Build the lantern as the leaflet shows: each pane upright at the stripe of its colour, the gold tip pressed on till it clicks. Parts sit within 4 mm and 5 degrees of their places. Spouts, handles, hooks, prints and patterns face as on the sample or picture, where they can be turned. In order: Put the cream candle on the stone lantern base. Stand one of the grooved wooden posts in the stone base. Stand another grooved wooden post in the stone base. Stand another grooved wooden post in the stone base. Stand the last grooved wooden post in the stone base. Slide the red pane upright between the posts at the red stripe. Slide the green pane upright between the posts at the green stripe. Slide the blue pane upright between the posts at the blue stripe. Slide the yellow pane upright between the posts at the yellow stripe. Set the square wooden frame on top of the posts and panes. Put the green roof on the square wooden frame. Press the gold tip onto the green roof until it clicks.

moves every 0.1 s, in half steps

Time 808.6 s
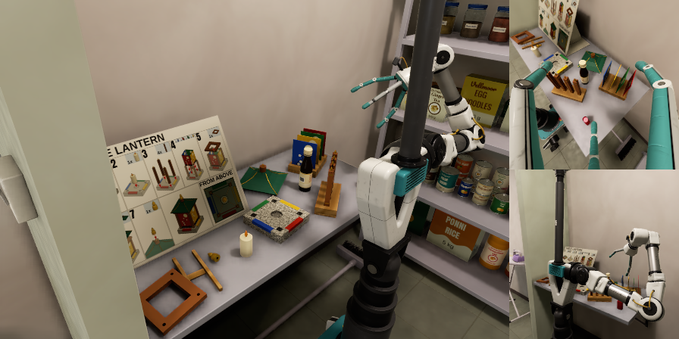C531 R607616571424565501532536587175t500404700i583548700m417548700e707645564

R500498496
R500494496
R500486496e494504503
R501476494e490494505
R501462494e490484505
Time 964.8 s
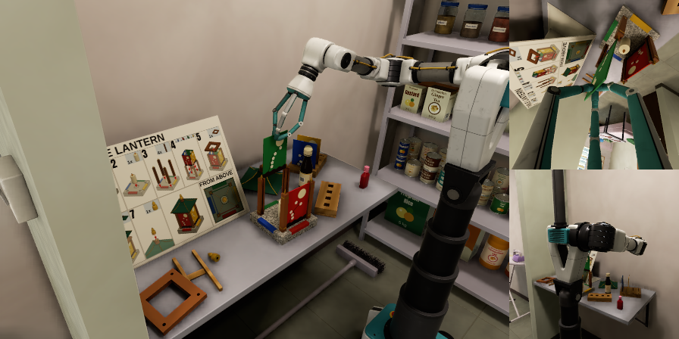C531 R522620515456583465563501423000t500494700i505505699m496505699e630586583

R500506496
R500506496
R500506496
R502508496
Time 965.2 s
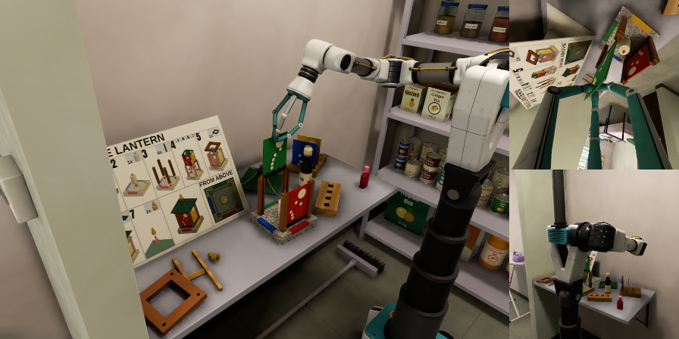C531 R522621515456583465563501423000t500494700i505505699m496505699e630587583

R502508496
hold
R500502496
hold
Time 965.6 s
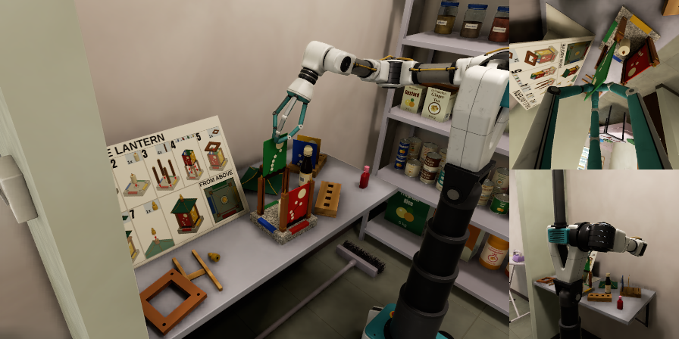C531 R522623515456583465563501423000t500494700i505505699m496505699e630588583

hold
R500512496
R500526496
R500546498500502500500
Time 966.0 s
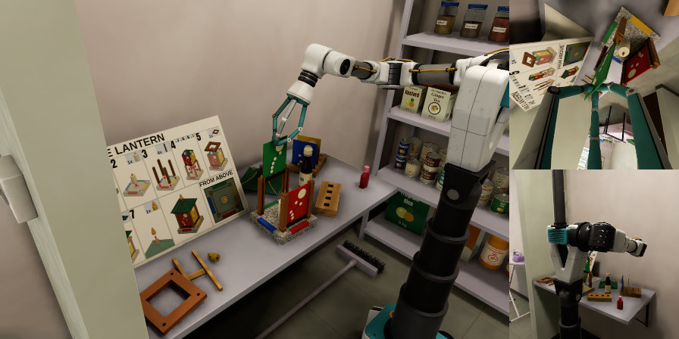C531 R522625515456583465563501423000t500494700i505505699m496505699e631589583

R500556498
R500564498e512530499
R502568496
R500568496502502500500
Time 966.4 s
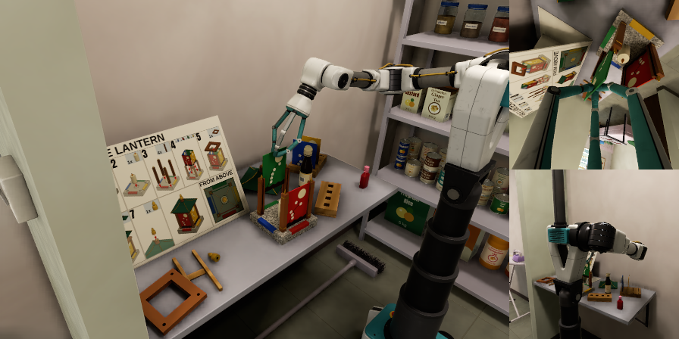C531 R522637515456583466563501422000t500494700i505505699m496505699e633594583

R502570496
R500568498
R500568498500502500500
R500560498
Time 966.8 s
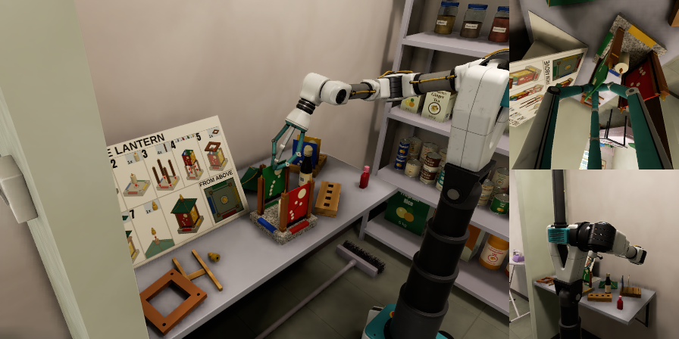C531 R522649515456583466562501421000t500494700i505505699m496505699e634600582

R500552498
R500538498
R500528498
R500516498
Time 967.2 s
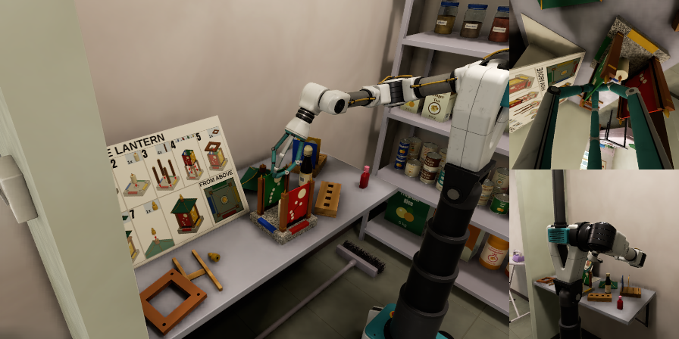C531 R522656515455583466562501421000t500494700i505505699m496505699e636605580

hold
hold
R501500494t500510497i490493496m509492496
R503500492t500503499i497498499m503497499
R505500489t500499500i501500500m499500500
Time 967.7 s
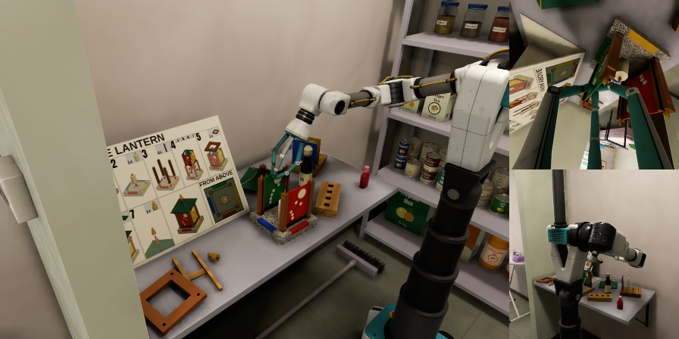C531 R522656515455583466562501421001t500494700i505505699m496505699e636605580

Ri501501500m499501500
Rt500499500i502501500m499501500
Rt500499500i502501500m498501500
Rt500495499i505502500m495502500
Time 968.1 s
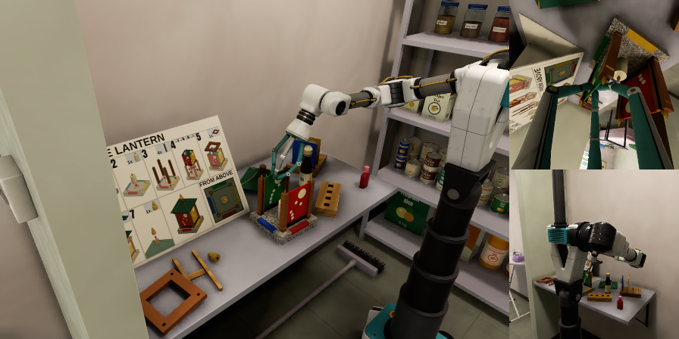C531 R522656514455583466562501421006t500490700i507506700m494506700e636605580

Rt500489499i509504500m490504500
Rt500489499i509504500m491504500
Rt500494500
R500496498t500499500m497501500
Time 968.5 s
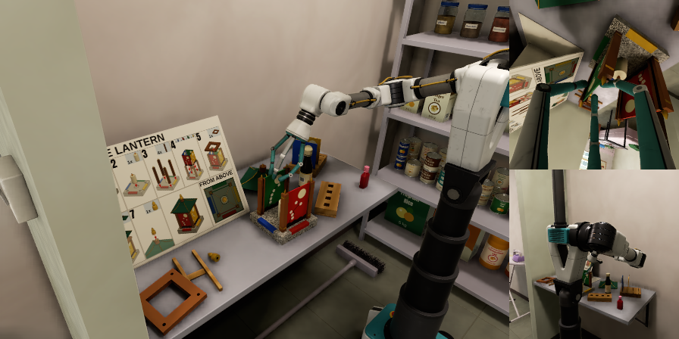C531 R522656514455583466562501421028t500479699i517511700m483511700e636605580

R500484500i501500500
R502468500
R504444502
R506426499
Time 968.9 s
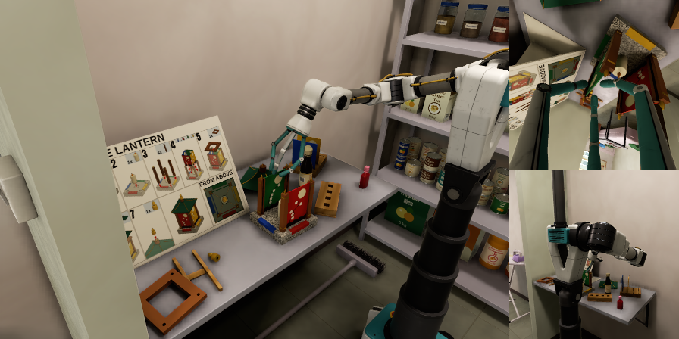C531 R523652515455583466562501421029t500479699i518510700m482511700e636603581

R504416500
R504420500
R502436498
R502454498
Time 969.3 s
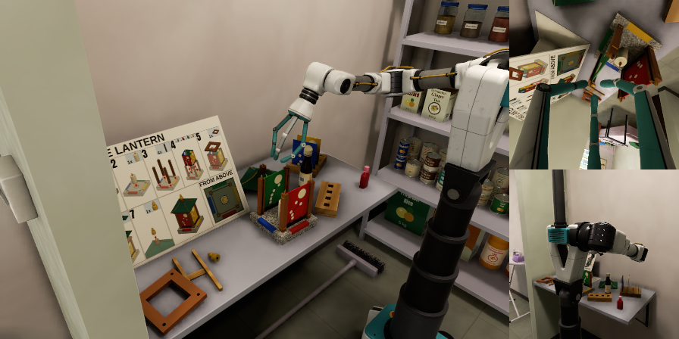C531 R523638515455583467562501421029t500479699i518510700m482511700e634596583

R500474496
hold
hold
hold
B499500500
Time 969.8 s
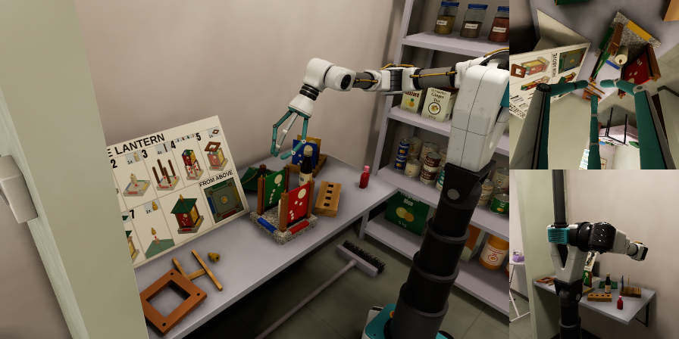C531 R523635515455583466562501421029t500479699i518510700m482511700e634595584

B493505500
B483516500
B471527500
B462536500
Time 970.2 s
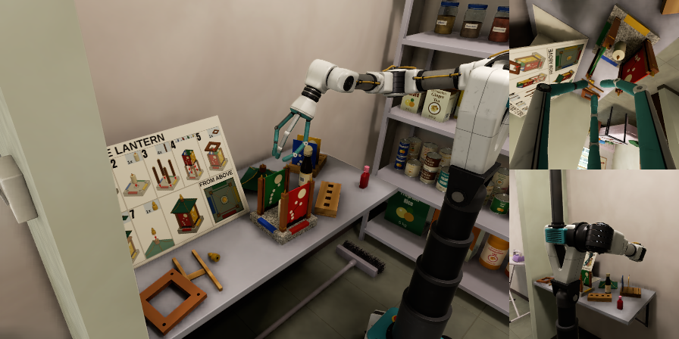C531 R525635509455583466562501421029t500479699i518510700m482511700e633595575

B458539501
B459538501
B465531500
B475522500
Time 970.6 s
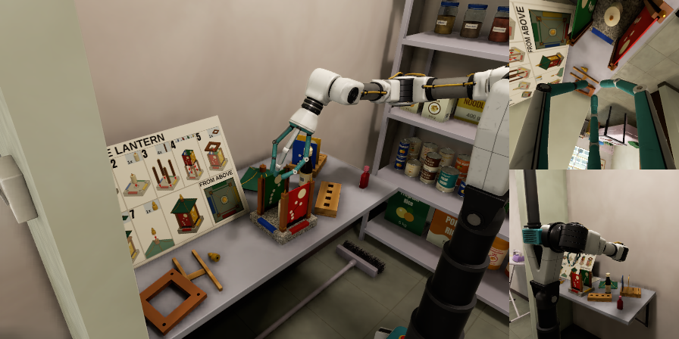C531 R521636482456583467562502421029t500479699i518510700m482511700e632595552

B488510500
hold
hold
hold
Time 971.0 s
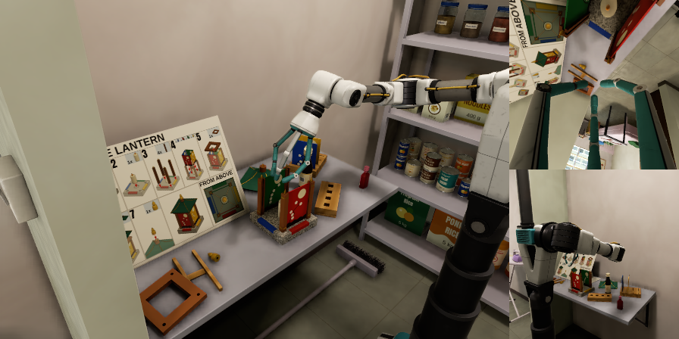C531 R522636480455583467562501421029t500479699i518510700m482511700e634595550

hold
hold
hold
hold
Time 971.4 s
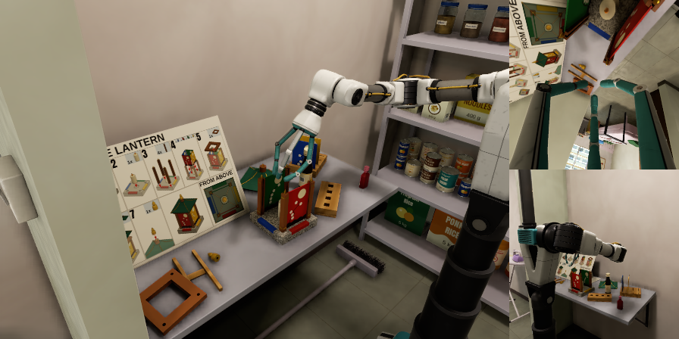C531 R523635480455583466562501421029t500479699i518510700m482511700e633595549

hold
hold
hold
R502498498
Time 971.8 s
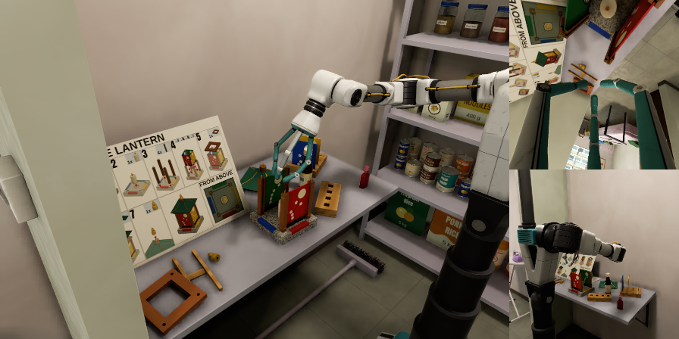C531 R523636480455583466562501421029t500479699i518510700m482511700e633595549

hold
R502498504t500504500i496497500m504497500
R508498521500502500500
R519498549500506502500t500504500
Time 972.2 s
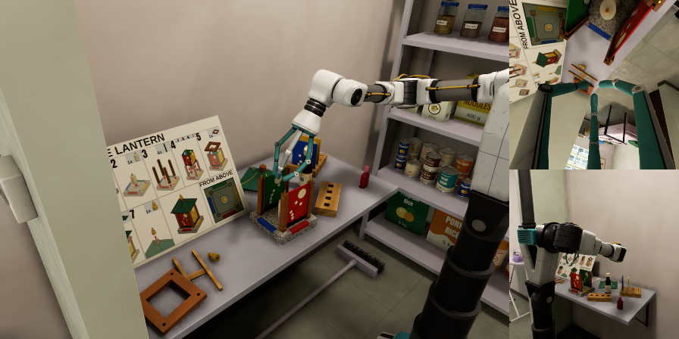C531 R523635481455583466562501421022t500482699i515508700m485509700e634595550

R531500577500516504500t500504499i494497498m506497498
R541500601501526506500t500501500i499500500m501500500
R546500612501536508500
R547500616501540510500
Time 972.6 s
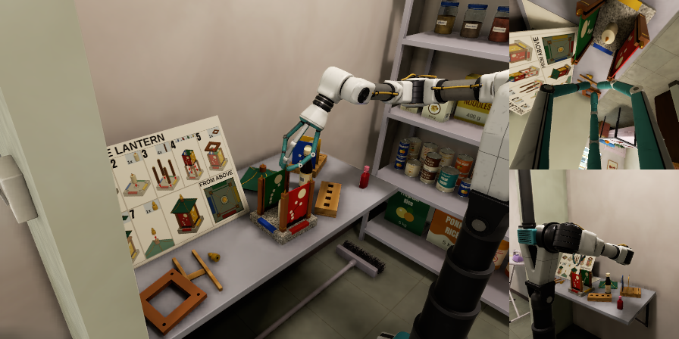C531 R528635495450582471553503415016t500485699i512507699m488507699e646597557

R547500616501542512500
R547500616501542512500
R547500614501544512500
R547500614501544510500
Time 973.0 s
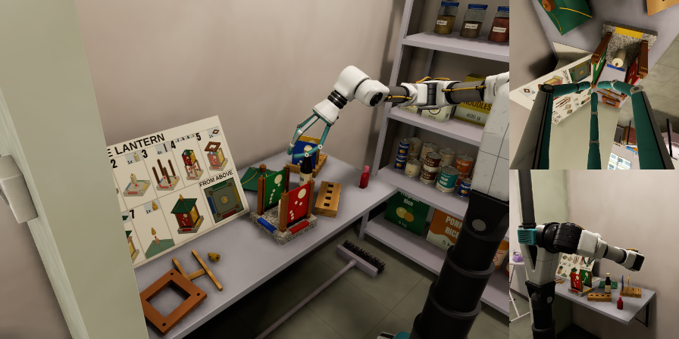C531 R537636520438577488527506404017t500485699i513507700m487508700e663601563

R545500614501544510500
R545502616503542510500
R545506616503542510500
R545510616503544512500
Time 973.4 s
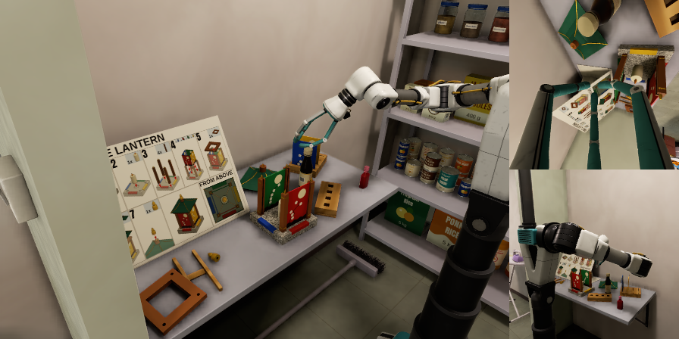C531 R544636542432573505501508400018t500485699i513507700m487508700e677605565

R545512614501544512500
R543518615501544512500
R542522613501542510500
R540530611501542510500
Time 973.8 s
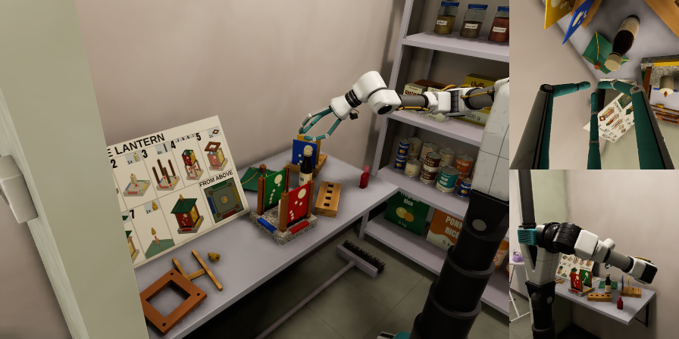C531 R552639563431569523475507403018t500485699i513507700m487508700e688609565

R540536611503538510500
R535542601503532508500
R526544584503520506500
R515544557
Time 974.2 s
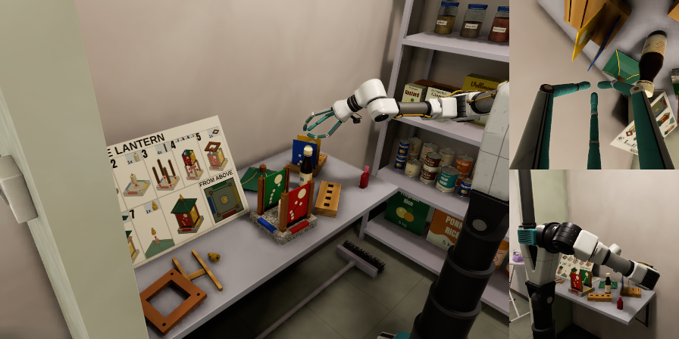C531 R558645583434565537456506410018t500485699i513507700m487508700e696613563

R505544530
R499534512
R496522500
hold
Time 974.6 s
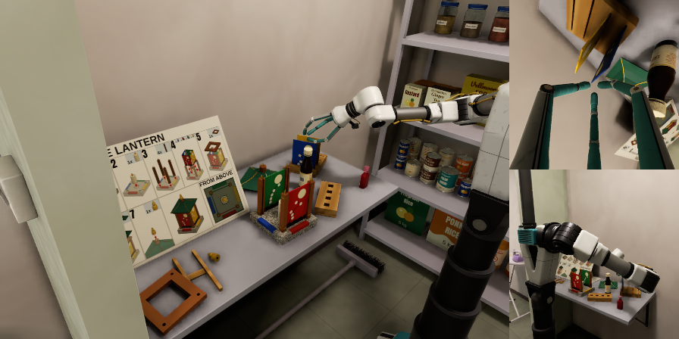C531 R559652587434565537455506411018t500485699i513507700m487508700e697615561

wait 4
R500496496
hold
R498496496
R498496496
hold
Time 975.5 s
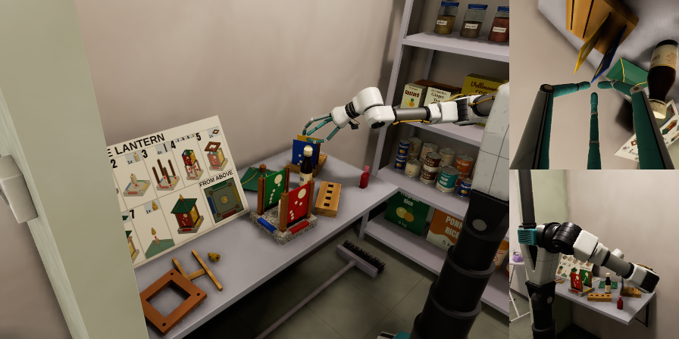C531 R558652587434565538455506411018t500485699i513507700m487508700e697615561

hold
R500514500498500500500
R498530502496500502500
R496544504
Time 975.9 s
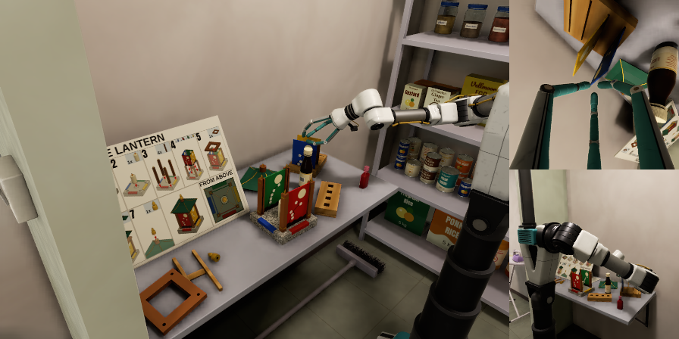C531 R558655588433565537455504411018t500485699i513507700m487508700e697616561

R492542503498498502500
R494538501
R494528499
R498516498
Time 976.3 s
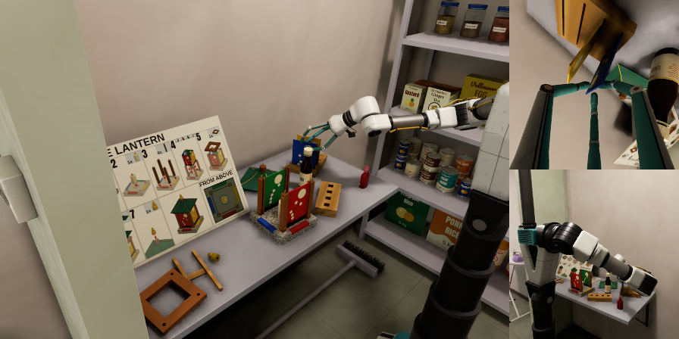C531 R557662588433565536456504410018t500485699i513507700m487508700e697618559

hold
R500500496
hold
Rt500504500i496497500m504497500
hold
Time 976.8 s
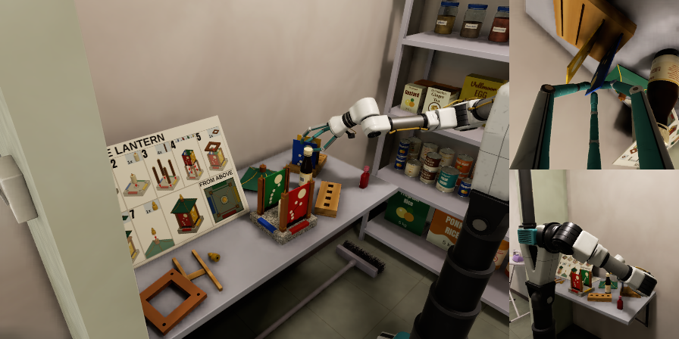C531 R557663588433565536456504410013t500487699i511506700m489506700e696619559

Rt500504500i495497500m505497500
Rt500504500i495498500m505497500
Rt500504500i495498500m505497500
Rt500499500i495497500m505497500
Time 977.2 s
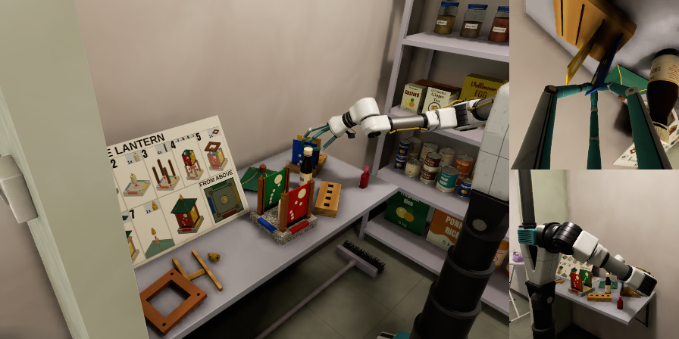C531 R557663588433565536456504410003t500490700i506504700m494504700e696619559

Rt500502499i497497498m504497498
Rt500508497i492495495m509495495
Rt500512496i487493493m513493493
Rm513493494
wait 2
R500480496
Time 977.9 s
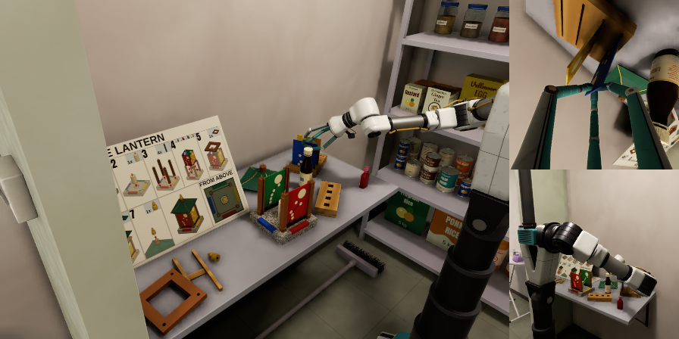C531 R557663588433565536456504410000t500491699i505503699m496503699e696619559

R500462496
R495440494
R487430489
R466420481500502500500
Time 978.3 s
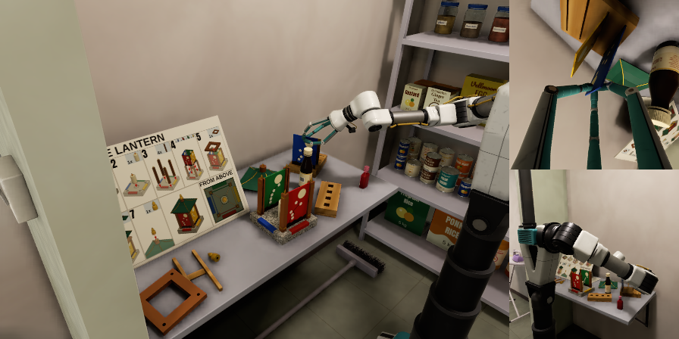C531 R556655588433565536456504410000t500491699i505503699m496503699e696616561

R445414471500506500500
R426410463500510500500
R416410458500512500500
R414412456500512502500
